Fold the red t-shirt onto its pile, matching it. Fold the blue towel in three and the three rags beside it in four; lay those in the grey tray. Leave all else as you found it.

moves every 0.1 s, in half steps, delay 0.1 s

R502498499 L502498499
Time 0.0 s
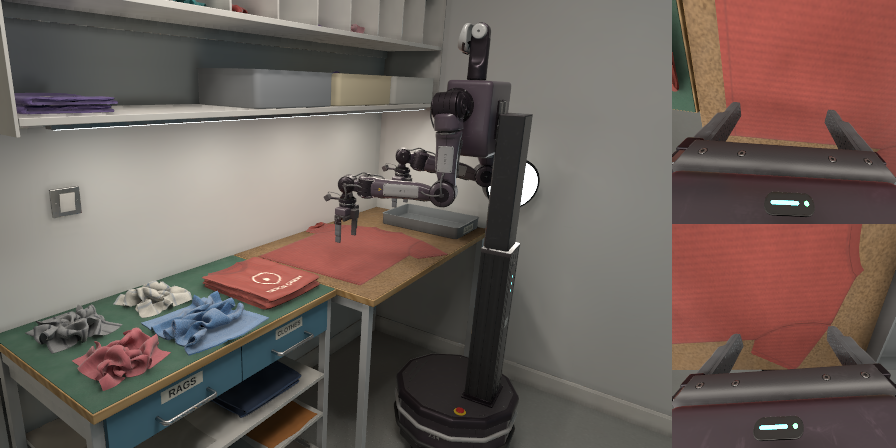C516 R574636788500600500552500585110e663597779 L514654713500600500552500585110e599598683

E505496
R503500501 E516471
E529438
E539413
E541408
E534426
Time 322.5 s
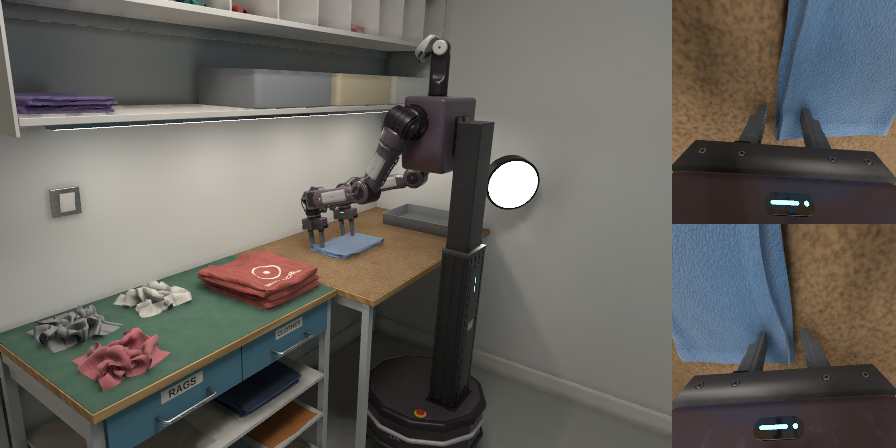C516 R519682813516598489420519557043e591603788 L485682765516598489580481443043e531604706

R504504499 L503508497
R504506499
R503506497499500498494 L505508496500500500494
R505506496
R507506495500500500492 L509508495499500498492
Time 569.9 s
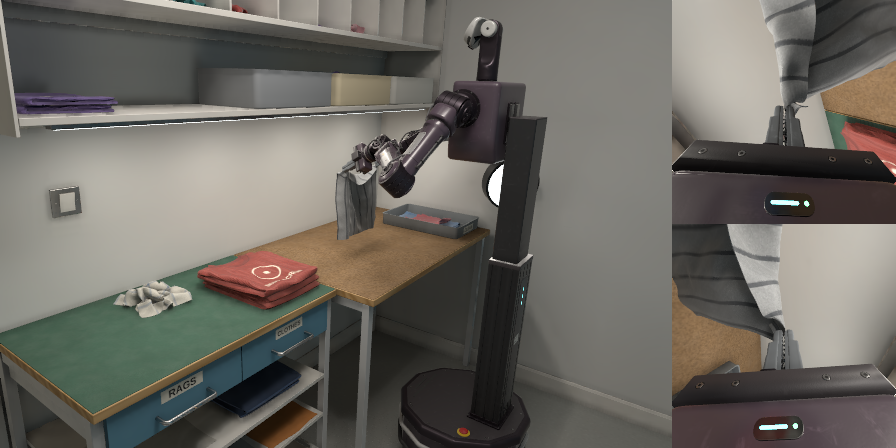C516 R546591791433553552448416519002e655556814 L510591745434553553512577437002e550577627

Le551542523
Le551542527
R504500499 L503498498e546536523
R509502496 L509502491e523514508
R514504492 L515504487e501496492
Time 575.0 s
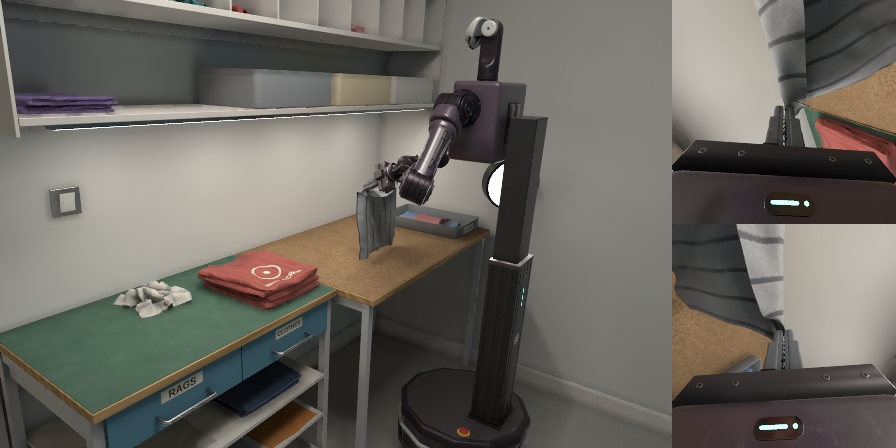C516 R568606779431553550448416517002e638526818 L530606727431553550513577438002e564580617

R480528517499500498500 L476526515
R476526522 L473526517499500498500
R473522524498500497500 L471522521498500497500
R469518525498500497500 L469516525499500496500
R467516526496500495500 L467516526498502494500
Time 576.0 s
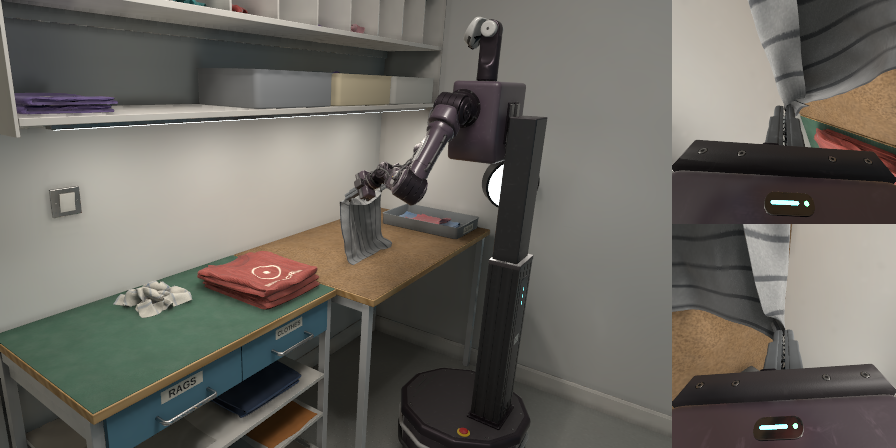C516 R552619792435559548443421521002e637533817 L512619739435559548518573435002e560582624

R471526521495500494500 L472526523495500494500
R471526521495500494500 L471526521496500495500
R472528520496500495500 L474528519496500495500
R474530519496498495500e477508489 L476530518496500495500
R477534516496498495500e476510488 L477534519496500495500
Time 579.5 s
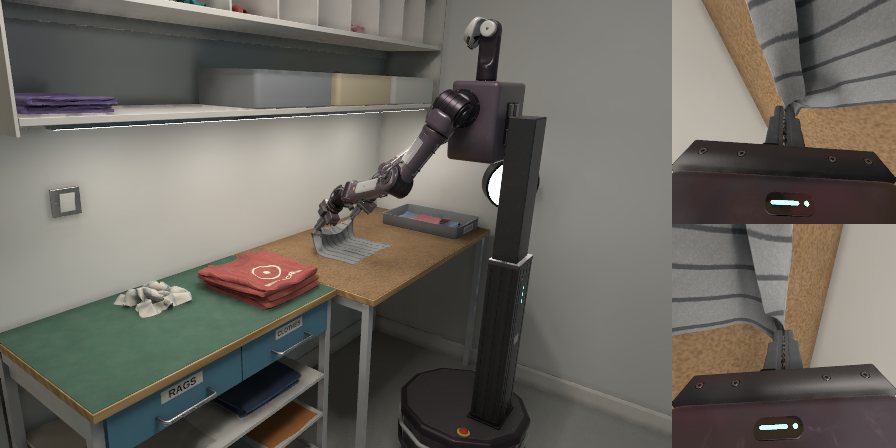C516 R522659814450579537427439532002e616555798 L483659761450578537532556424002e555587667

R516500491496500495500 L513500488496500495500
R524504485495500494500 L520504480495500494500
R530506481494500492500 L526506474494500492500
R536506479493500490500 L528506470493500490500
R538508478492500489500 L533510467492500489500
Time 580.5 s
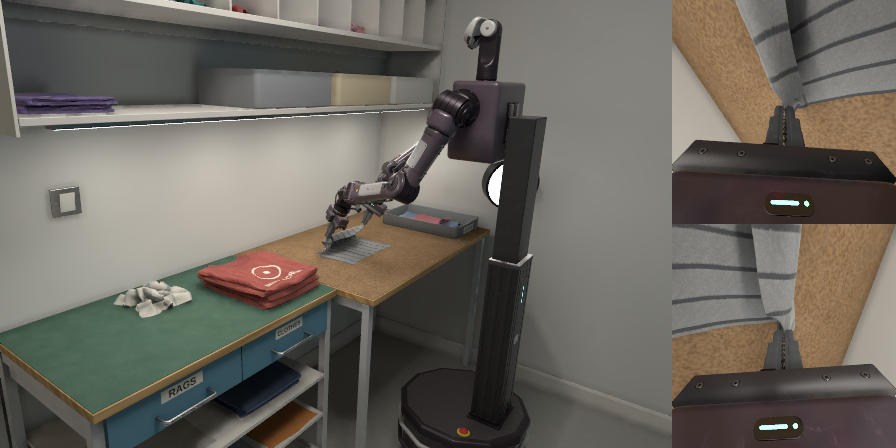C516 R537664804464590526419456538002e620553802 L495664748464590527540540418002e560590659

R538516475492500486500 L532516472491500487500
R538518478491500487500e495504494 L529518472491500487500e516508508
R536520479491502487500 L530520473491500487500
R535522480491500487500 L531524475488500487500
R536522481491500484500 L527522476488500487500
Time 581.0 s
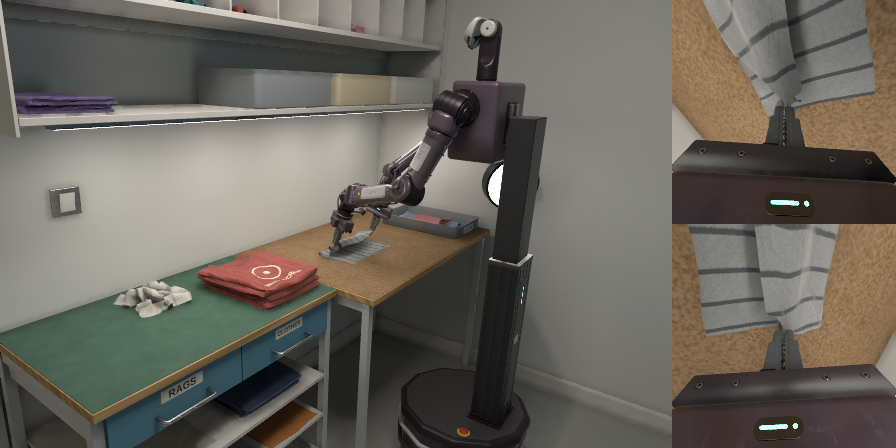C516 R547669797476595518414470542002e620554801 L504669741476595519544528415002e564592658

R532520482492500486500 L524520478491500487500
R527518486493500490500 L522518482493500490500
R522512489494500492500 L516512484494498495500
R515506494 L511506487495498496500
R510504497500500497500 L504502492498500497500
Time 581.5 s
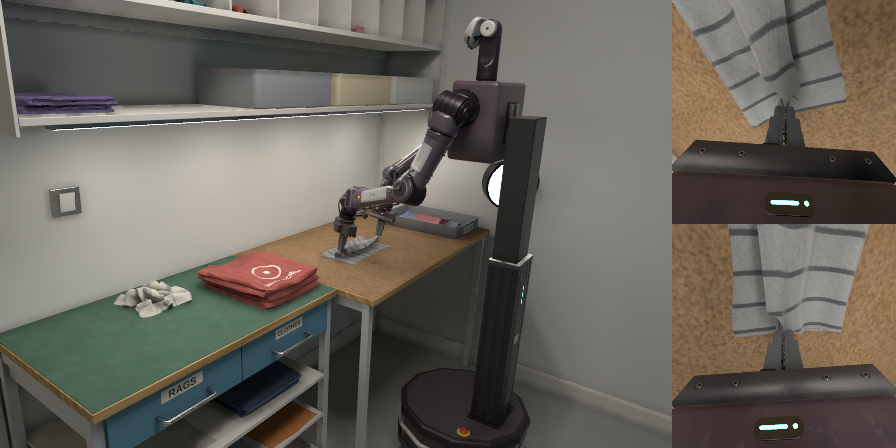C516 R553674793485598510412482543002e620557799 L509674736485598511547517413002e566592660

hold
L499498498
R502498503
R504498502 L500498497
R507498500500500497500 L504498495498500501500
R510500497499500496500 L507498493497500500500
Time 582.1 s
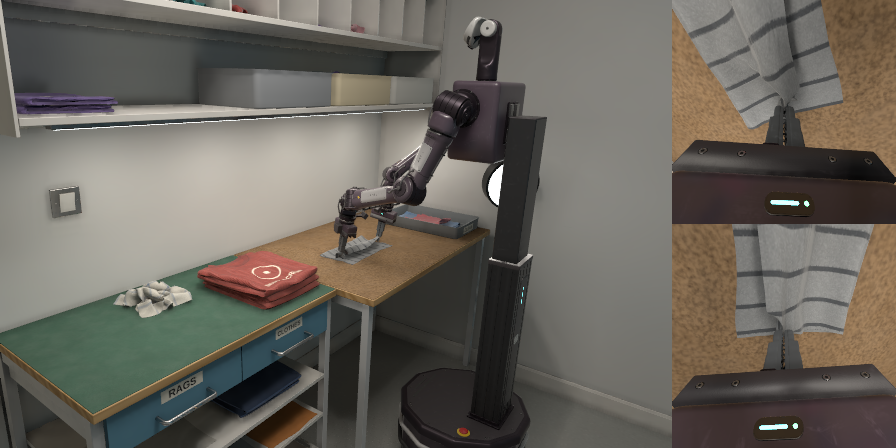C516 R553675792486598510411483543002e620558799 L510675736487599511547516413002e566593661

R514500495496502495500 L511500492496500495500
R519502492496502495500 L515502489495500494500
R522504489497500492500 L518502487494500495500
R523506488496500491500 L522504486493500493500
R523508488493500490500 L519508486493500490500
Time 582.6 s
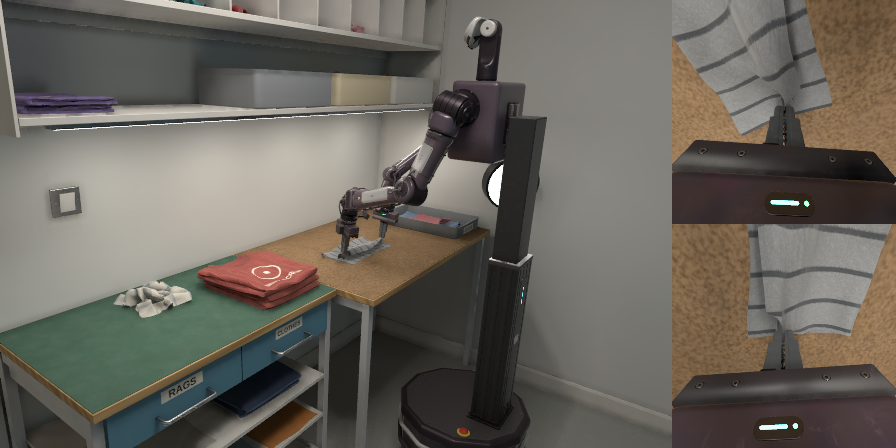C516 R557675790491599507411489544002e620558799 L513676734491599507547511412002e567593661

R522512489493500490500 L516510488493500490500
R511516495496500491500 L510514493495500494500
R504518499498500494500 L503518498496500495500
R500516500498500497500 L498516501
R498514501498500497500 L497512502496500498500
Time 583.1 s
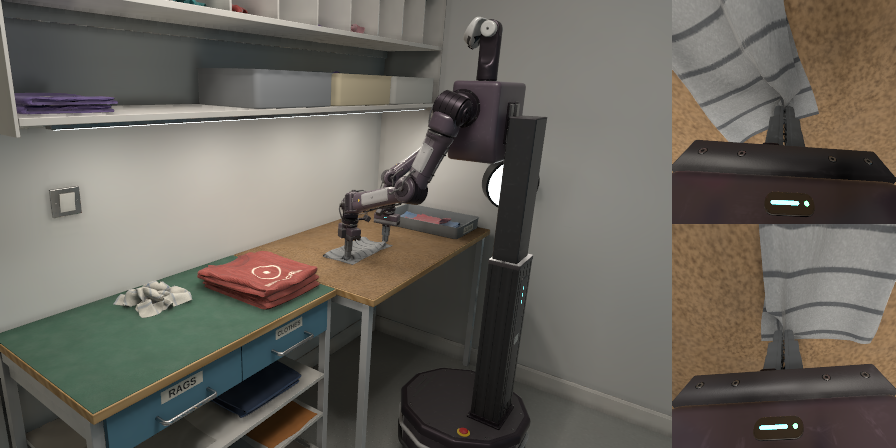C516 R561679788498600501410498545002e618561795 L517680732498600502548502412002e567593665

R500510503 L499510498
R500506500 L499506498
L500504500500500500500
L502500499
hold
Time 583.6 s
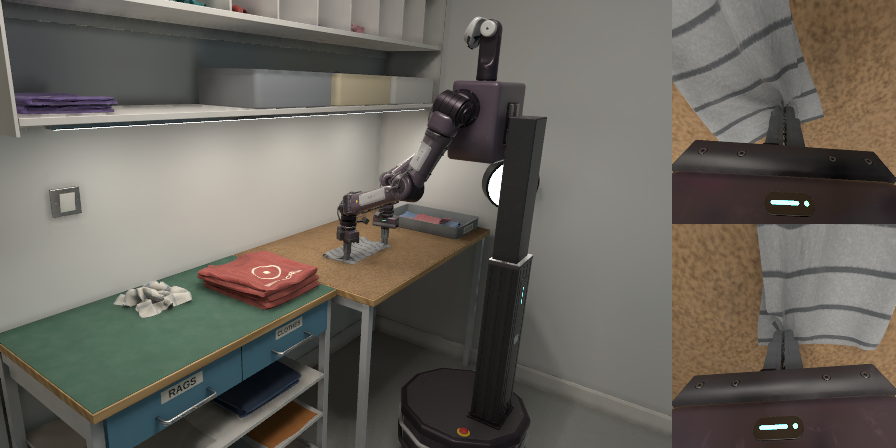C516 R560682788500600500410500545002e616563792 L516682733500600500548500412002e565591668

hold
hold
R506500498500500500510 L504500495500500500510
R509500496 L506500491
R511500495 L507500490
R512500496502500499516 L506500488500500500516
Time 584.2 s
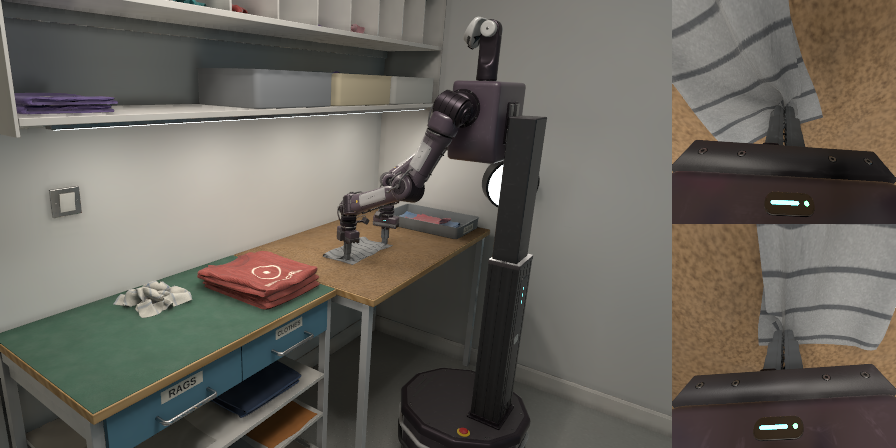C516 R560682788499600500410500544002e616563792 L516682732500600501548500412002e565592667

R509498496 L506498491
R508496494500500500506 L505496494500500500506
R506494495 L506496491
R506494495500500500506 L506496491500500500506
R508494497 L506496491
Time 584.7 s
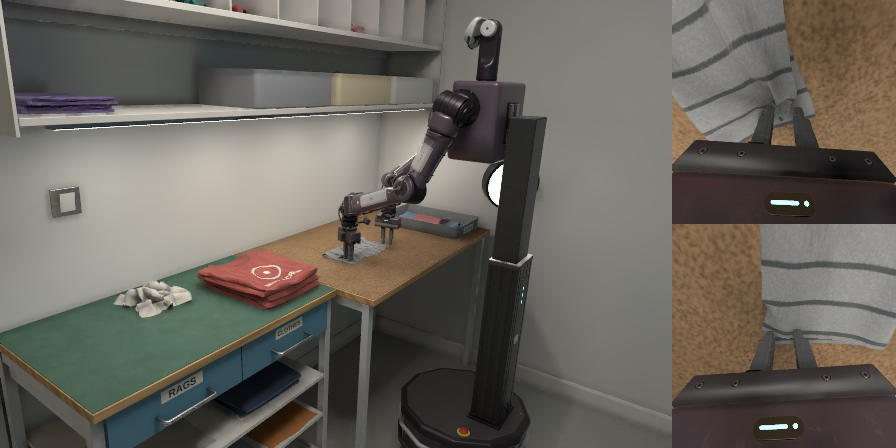C516 R562682787500600500410500545024e618562794 L517682730500600500548500412024e567592665

R509494496500500500504 L505494494498500501504
R508492497 L505490494
R506488498 L505488494
R505482496 L504484495
R506478498500500500504e498484511 L503478498502500499504
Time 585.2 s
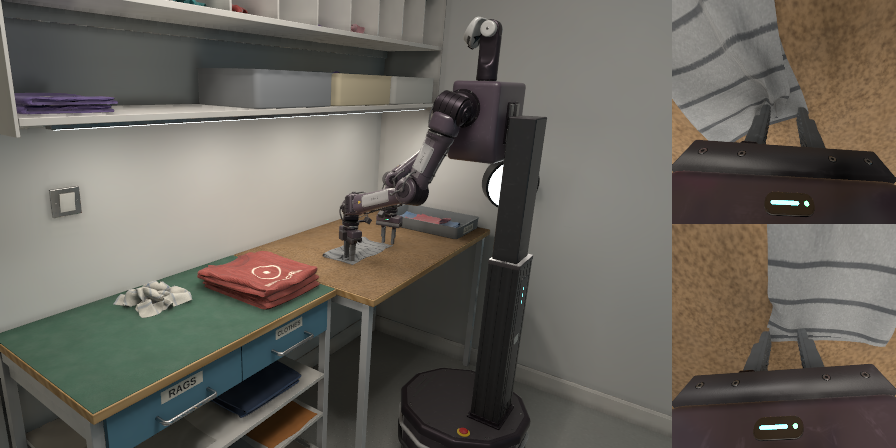C516 R564680786500600500410500545034e619561796 L518680728500600500548500412034e568593663

R506474498 L503474498
R503470498 L503470498500500500500
R503464498 L503462498
R503462498 L503462498
R504474499 L503476498
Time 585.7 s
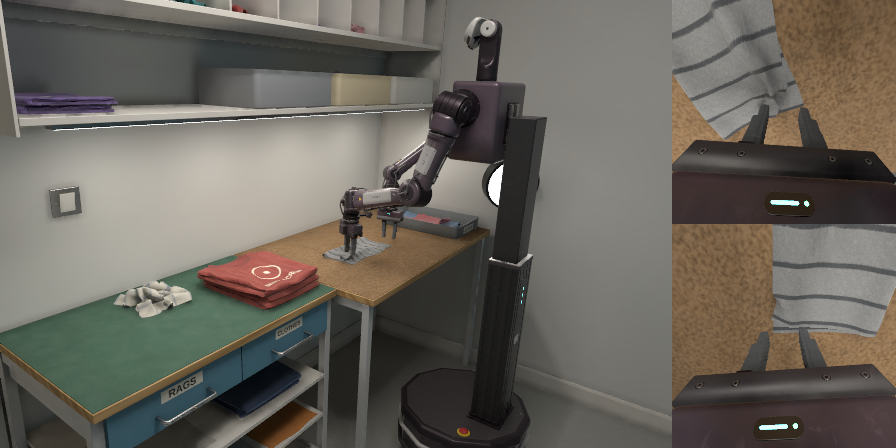C516 R564673786500600500411500545038e621557801 L519673727500600500548500412038e571595662

R503490498500500500503 L503492498500500500503
L502498499
R502500499
hold
hold
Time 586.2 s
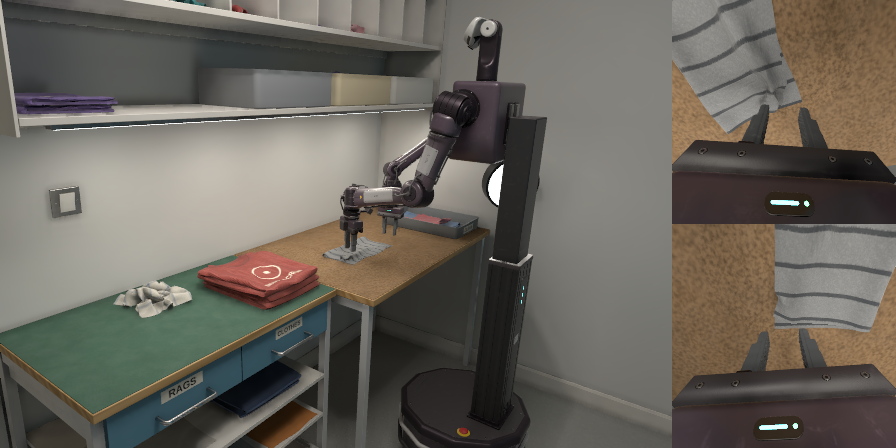C516 R564670786500600501410500545041e622555802 L519670727500600500548500412041e573595662

hold
hold
R500498497500496500500 L507498500500496500500
R498496497500494500500 L513498501500490500500
R496496498500490500500 L517496500500484500500
R496496498500486500500 L521494502500480500500
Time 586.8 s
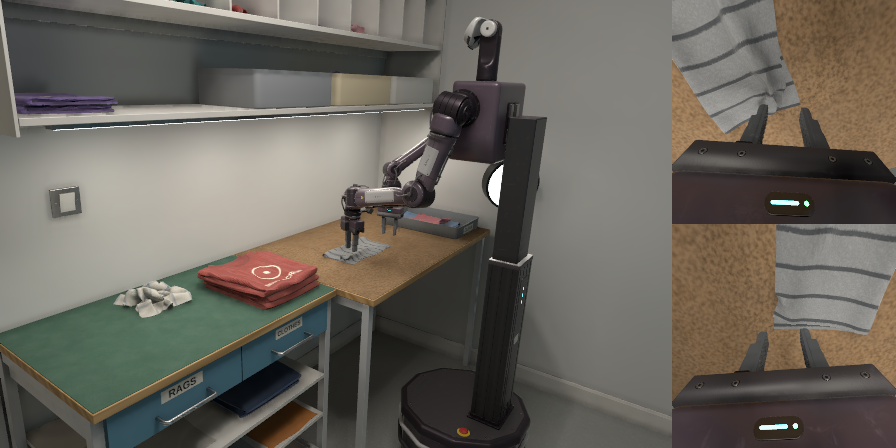C516 R564670785500600500409500542041e621555802 L520670728500600500552500415041e574595662

R493494497500484500500 L527494503500478500500
R492492496500484500500 L528494505500476500500
R492492496500482500500 L530494503500474500500
R493494497500482500500 L530494503500474500500
R495494496500482500500 L530494503500474500500
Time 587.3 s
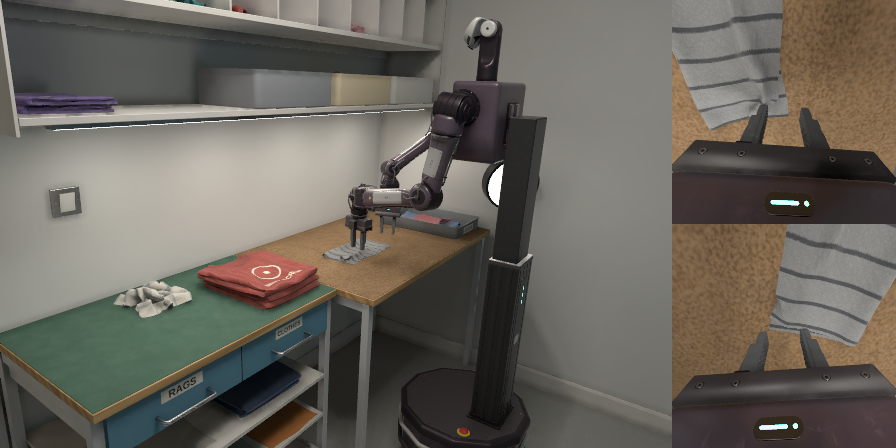C516 R562668785500600500404500526041e619553801 L527668729500600500570500429041e580597661

R494494495501482502500 L530494503500474500500
R492494496501482502500 L530496503500474500500
R492494496500484500500 L530494503500474500500
R492494496500484500500 L528494502500474500500
R494494495500482500500 L528494502500474500500
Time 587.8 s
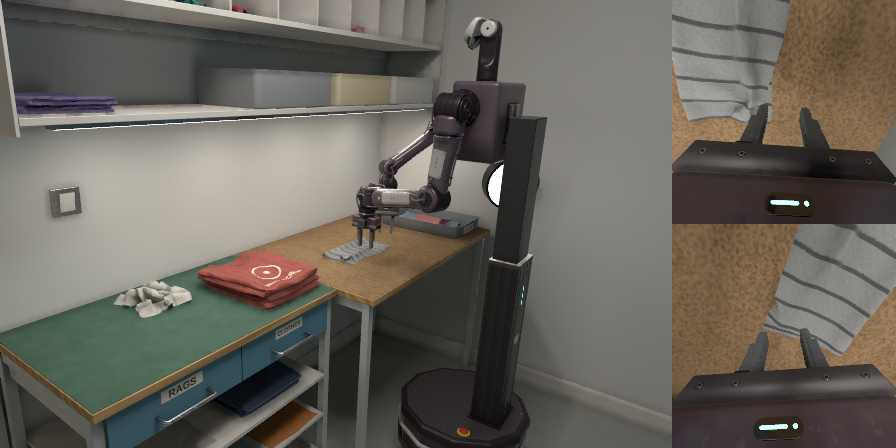C516 R559667784500600500401500510041e616552800 L535667730500600500586500449041e586598659

R495494496500482500500 L530494503500474500500
R493494497500482500503 L530494503500476500503
R492494496500482500500 L530496503500476500500
R492492496500482500500 L528494505500474500500
R492492496500482500500 L527494503500474500500
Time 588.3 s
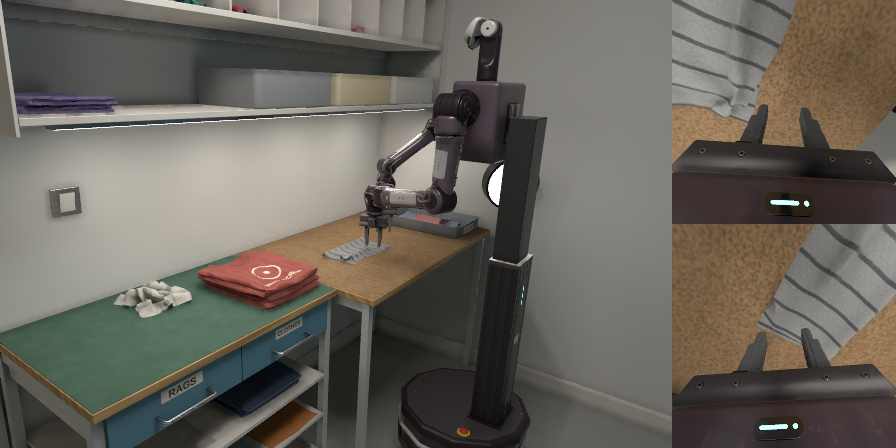C516 R557666783500600500400500493044e614550798 L543666731500600500596500471042e591598656

R494494495500484500500 L530496503500474500500
R495496494500484500500 L529496506500474500500
R497498492500482500500 L529498509500474500500
R499500488500482500500e487492489 L528500512500474500500
R501500487500482500500 L527500513500476500500
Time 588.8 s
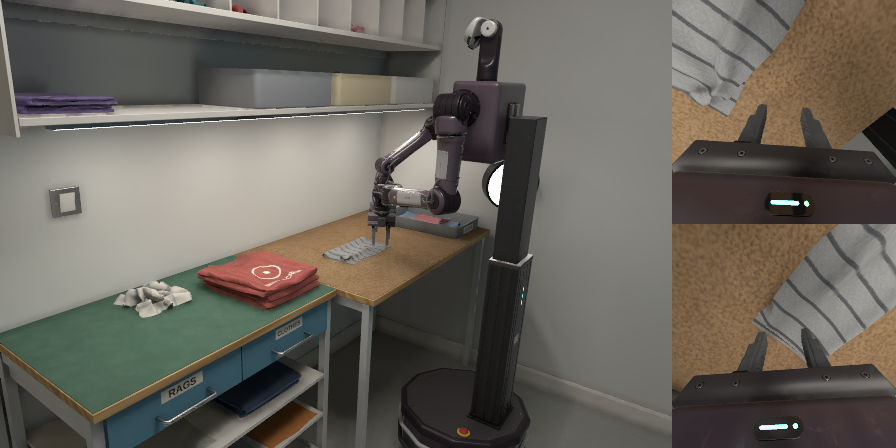C516 R555665782500600500403500476044e611549797 L550665733500600500600500496044e594598654

R499500486500482500500 L528500515500476500500
R501502484500484500500 L528502515500474500500
R501500484501484502500 L526502516500474500500
R502500486501482502500 L526500516500474500500
R501500487500482500500 L528500515500474500500
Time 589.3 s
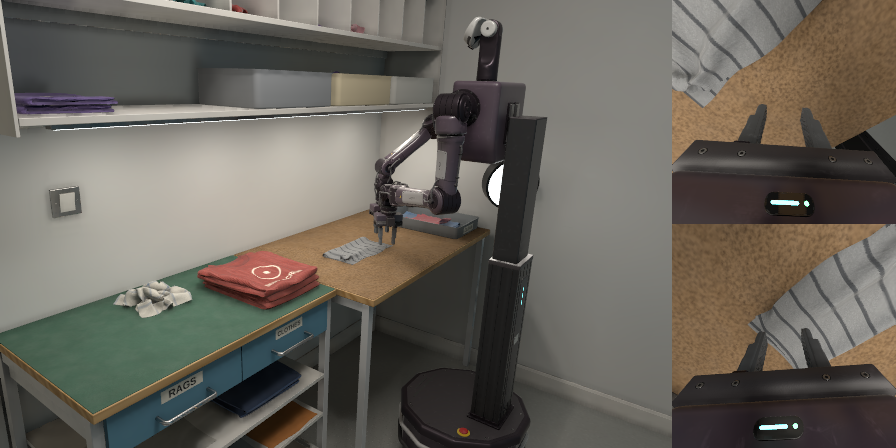C516 R555666778500600501408500460044e609548795 L557666737500600500598500521044e594598655

R499502486500482500500 L528502515500476500500
R499502486500482500500 L529502516500476500500
R502500486500482500500 L528502515501474502500
R501500487500482500500 L528502515501474502500
R499500486500484500500 L528500515500474500500
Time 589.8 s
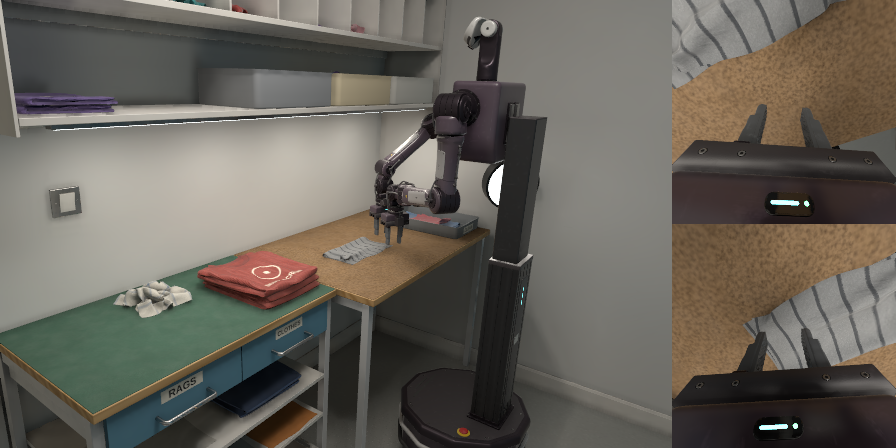C516 R554667775500600500417500445044e607547793 L565667742500600500590500544044e594598657

R499500486500484500500 L529500516500474500500
R501502484500482500503 L528502515500474500503
R501502484500482500500 L526502516500474500500
R501500484500482500500 L526500516500476500500
R501500487500484500500 L524500512500478500500
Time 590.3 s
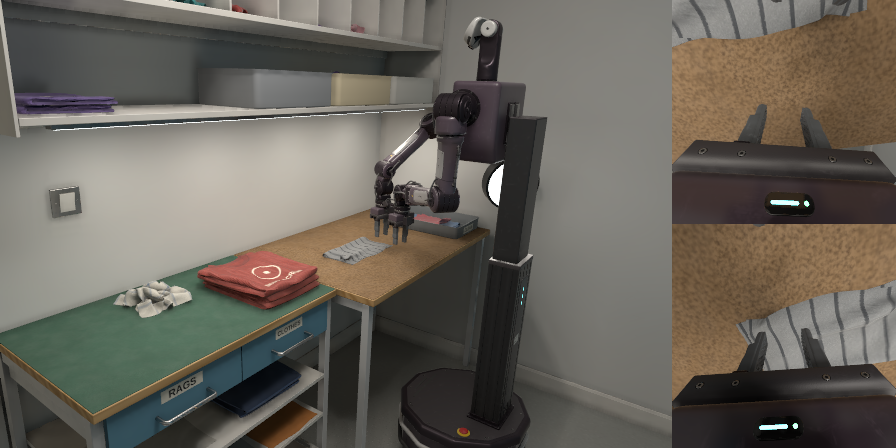C516 R554667771500600500427500431047e605547791 L572667746500600500576500565046e595598660

R501500492500488500500 L520500508502482499500
R501500494500492500500 L516500506502486499500
R501500494500494500500 L512500503500490500500
hold
R502498496
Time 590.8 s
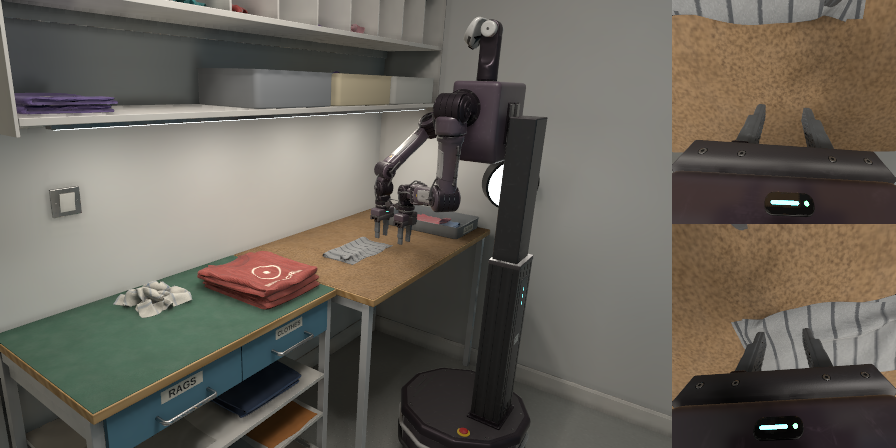C516 R554668769500600500434500425047e604547789 L576668749500600500566500575047e596598662

hold
hold
hold
Re508514501
Re519530506
Re525538507
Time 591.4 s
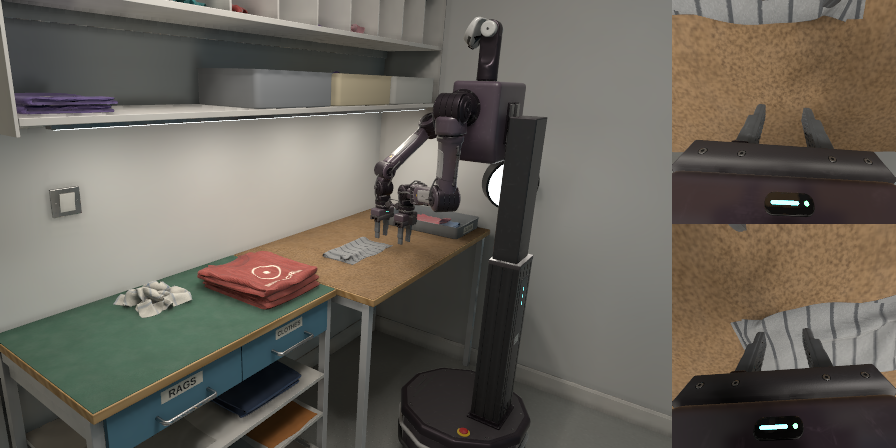C516 R553668769500600500434500425047e605548790 L576668749500600500566500575047e596598662

Re526540506
Re524538502
Re523538498
Re524538495
Re524538492 L502500499
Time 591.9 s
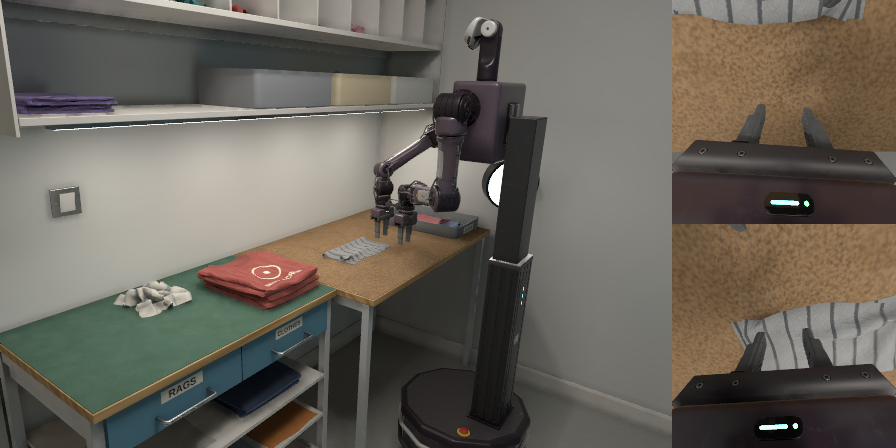C516 R554668769500600500434500425047e612558791 L576668749500600500566500575047e596598662

Re523536491
Re522534489
Re519534486
Re520534483
hold
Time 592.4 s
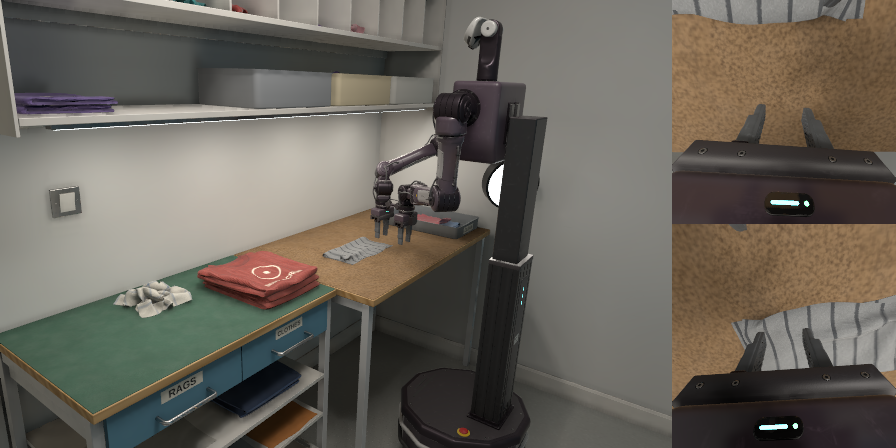C516 R554668769500600500434500425047e619568789 L576668749500600500566500575047e596598662

hold
hold
hold
B502497502
B508489507
B517478514
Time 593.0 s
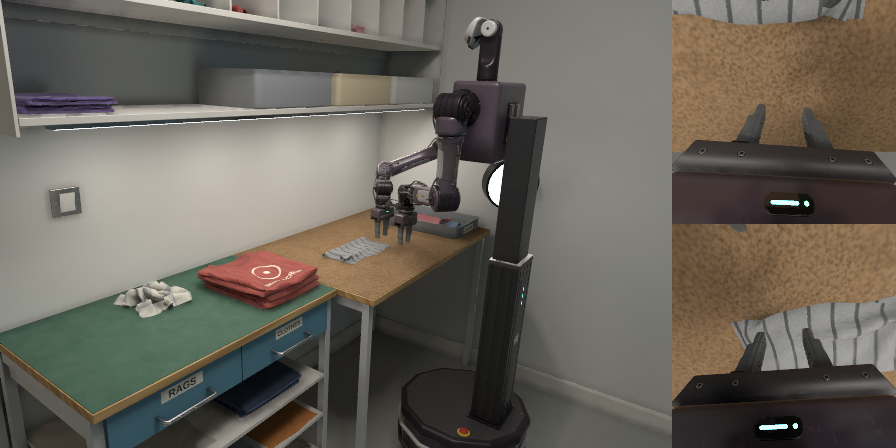C516 R554668769500600500434501425047e620571789 L576668749500600500566500575047e596598662

B525467521
B531459526
B535455529
B536454530
B535456529
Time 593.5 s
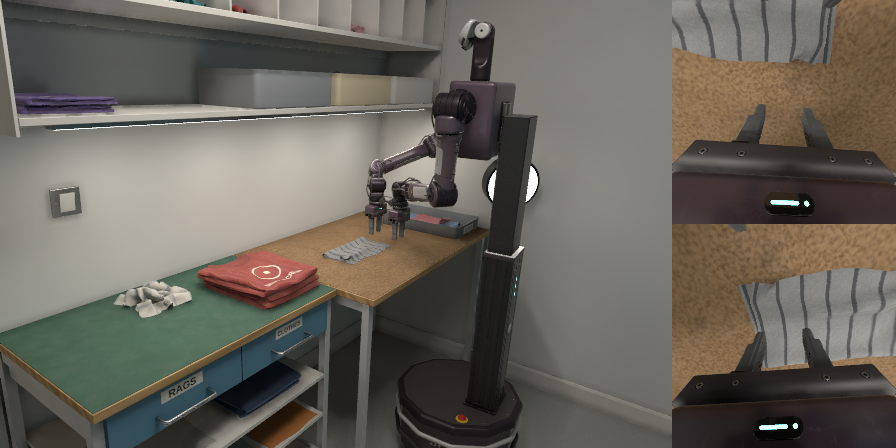C516 R546668785500600500440500420047e611571809 L571668767500600500559500580047e598598682

B530461526
B524469521
B516479515
B508490507
hold
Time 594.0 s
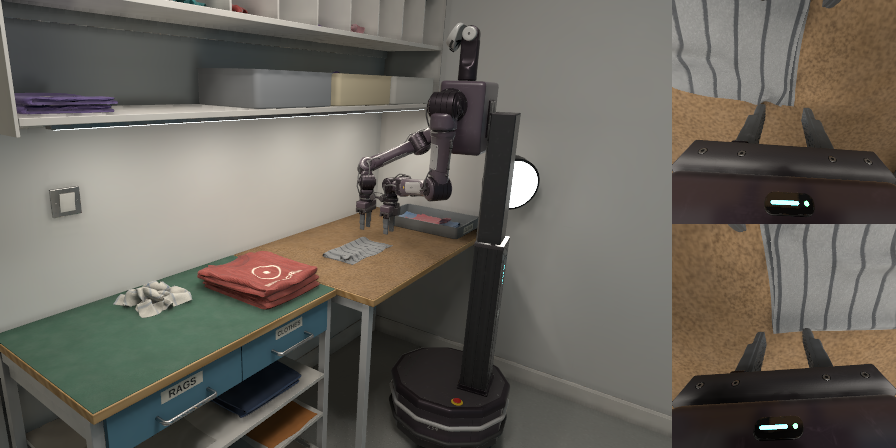C516 R537668801500600500448500415047e599571831 L563668785500600500552500585047e598598702

hold
hold
hold
hold
hold
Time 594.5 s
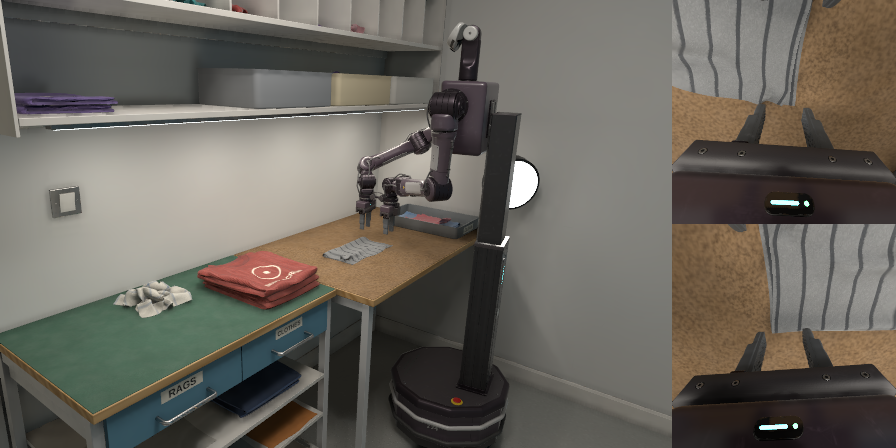C516 R537667800500600501448501415047e599571831 L563668784500600500552500586047e598598703

hold
hold
hold
R503504496 L501506497
R502514499 L502514499
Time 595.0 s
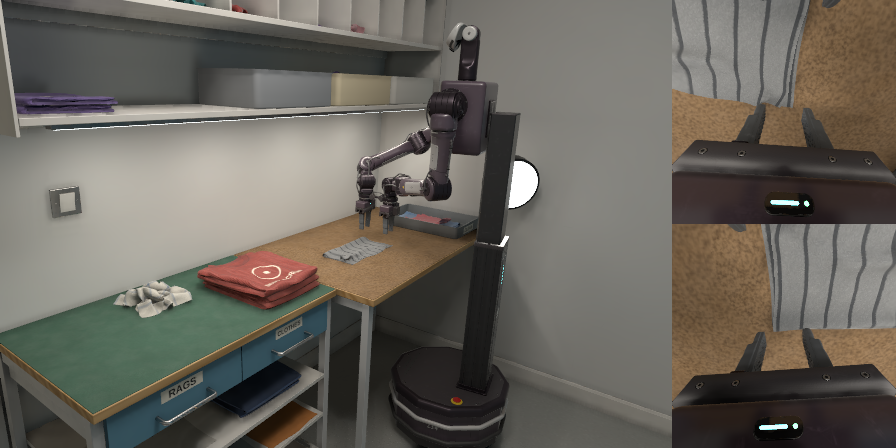C516 R537668801500600500448500415047e599571832 L563668785500600500552500586047e598598703

R504524498498500501500 L502522499
R505530497 L501530497498500501500
R506534499 L501534497
R505536497499500503500 L502536499
R505532497 L504534498499500503500
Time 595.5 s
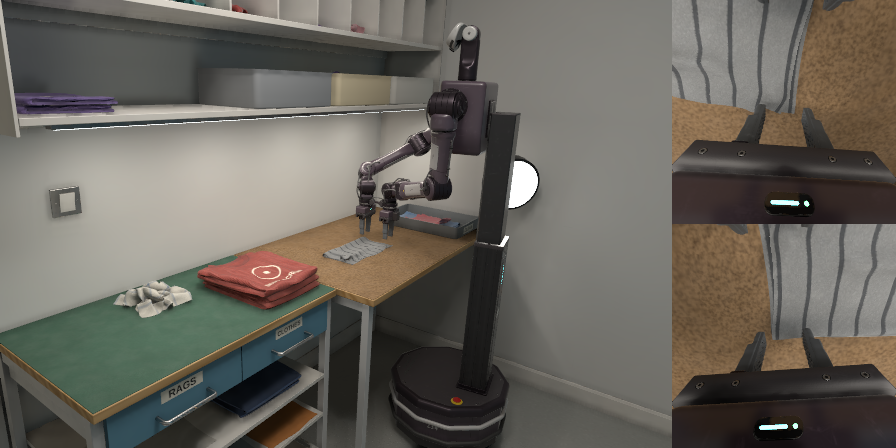C516 R538675801500600499448500415047e599573829 L563675785500600499552501586047e598598705

R505528497498500501500 L504528498
R504520498 L501520497
R502512499 L499512498
R501504497
L502500499
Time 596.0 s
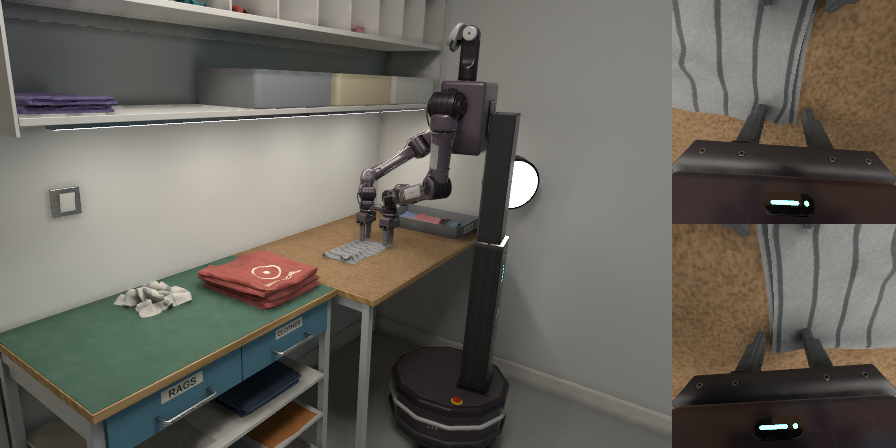C516 R538682801499600498448498415047e599574826 L563682785499600498552502586047e598598708

hold
hold
R503504501 L502502499
R503510501 L502508499
R503514501 L500510500
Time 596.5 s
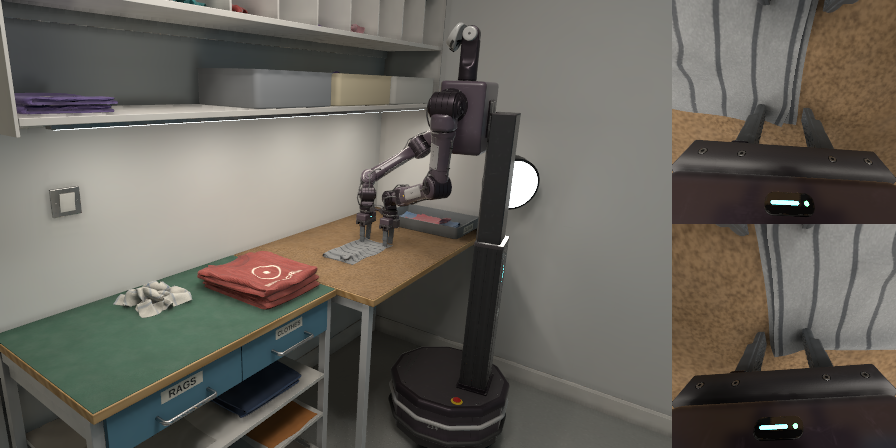C516 R538683801499600498448498415047e599575826 L563683785499600499552502586047e598598708

R503512501 L500508500
R503512501 L502510499
hold
R503510501
hold
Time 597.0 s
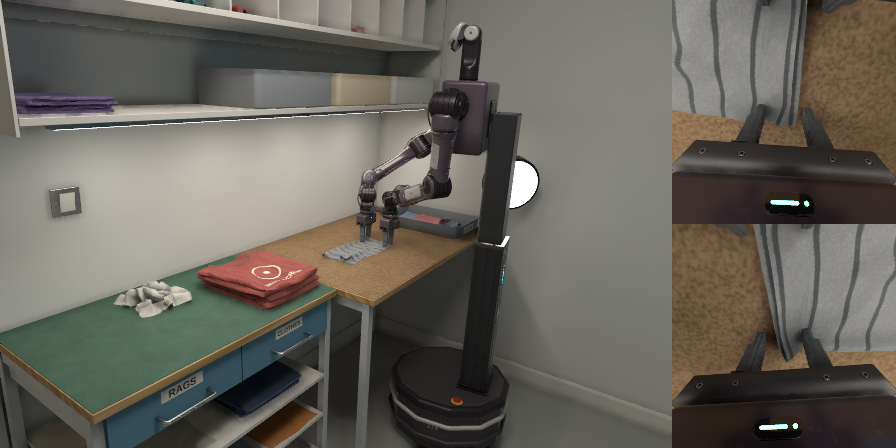C516 R538683800498600498448497415046e599575825 L563683785498600498552503586047e598597709

R503508501502500499495 L499510498501502497494
R502508499 L498510496
R501508497502502499492 L497510495502500499492
R498508496502502499492 L499510494502500499495
R501508497502500499494 L499510494502500499492
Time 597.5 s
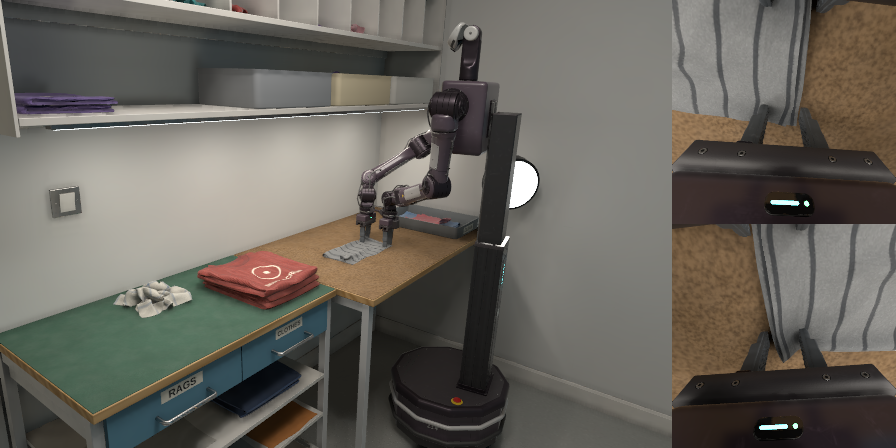C516 R538683800498600497448497415037e599575825 L563683784499600497552503586038e597597709

R501508497 L498510492
R502510499500500500495 L498510492500500500494
R501510497 L497510490
R502508499502502499496 L498510492500500500495
R501508497500502500500 L497510490498500501500
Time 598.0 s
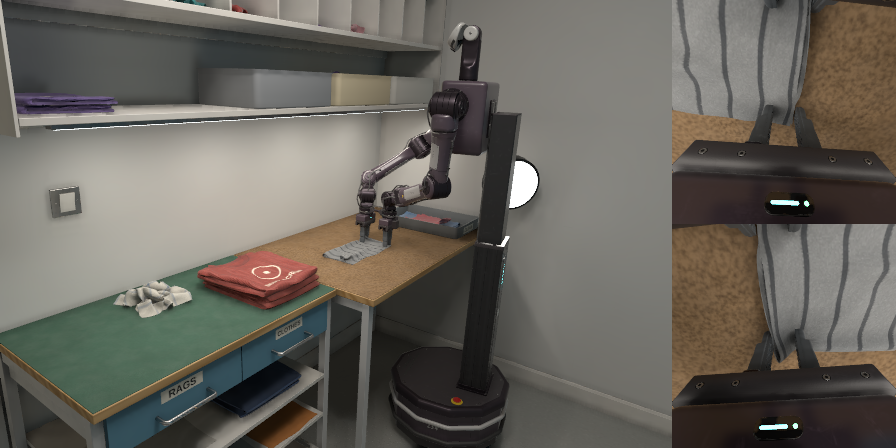C516 R537683798497600496448495414024e599575824 L562683784498600497552503586024e597597708

R502510499500500500495 L497510490498500501494
R501510497500500500500 L497510488498500501500
R502510499500500500495 L499510489498500501495
R501510497498500501500 L498510487496500502500
R502510499498502501496 L499512489496500502495
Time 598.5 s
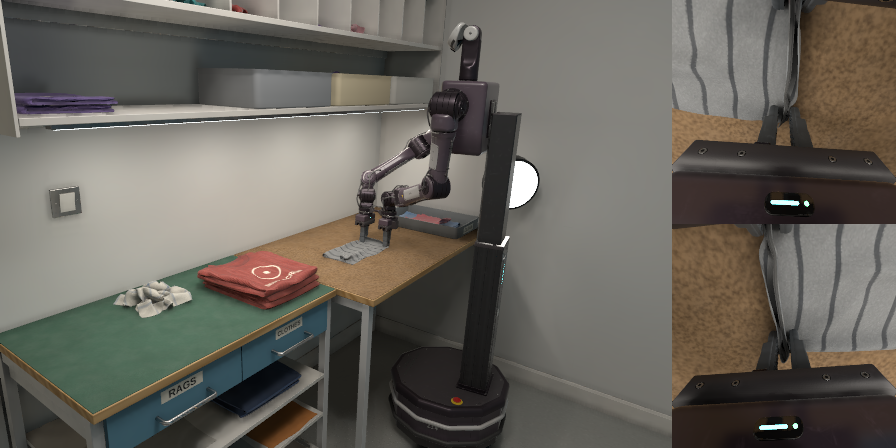C516 R536683797496600495448494415013e599575824 L561683783497600496552505585014e596598708

R500510496498502501500 L498512487496500502500
R500510496498500501497 L498512486496500500496
R499508494 L497512484496500500500
R499508494500500500497 L498512483496500500497
R498510492 L498512481
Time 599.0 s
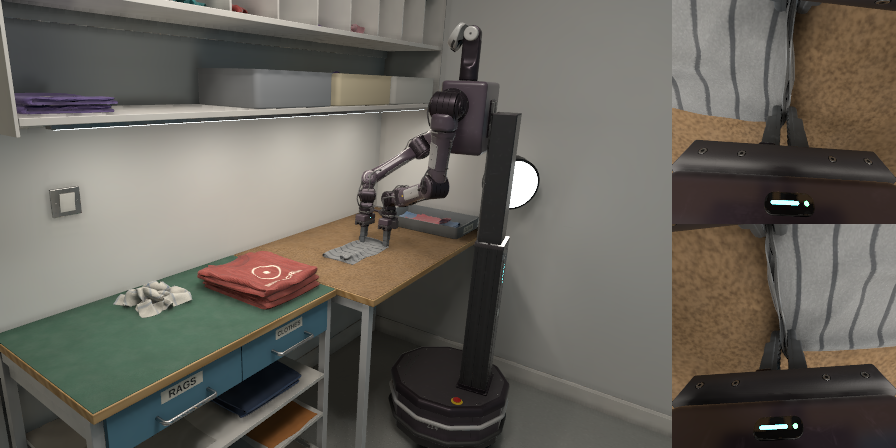C516 R536683797495600493448491415006e599575824 L561683782495600494552508585004e595598708

L498514481497500499497
R499508494
R499508494500500500497
hold
hold
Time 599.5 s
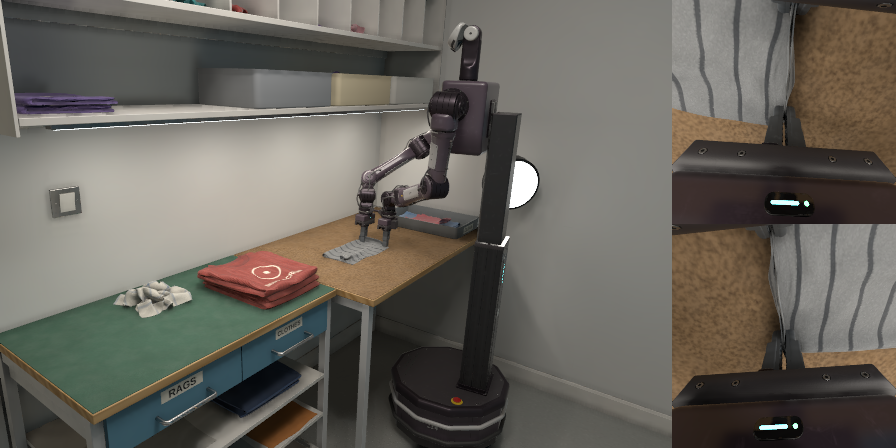C516 R536683797495600493448492415004e599575824 L560683782495600494552508585003e595598707

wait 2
Le489502492
Le482502486
Le482500486
R497504495 L499510485
R497494493498500501500 L498500483497498499500
